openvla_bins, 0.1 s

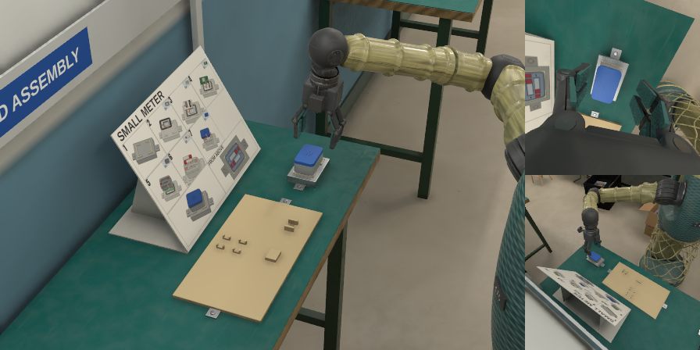R 129 -97 1908, -5 77 64, 92 29 -27, 76. Camera 1936, -1 -81 -58

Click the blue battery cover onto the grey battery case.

140 115 127 138 123 135 188
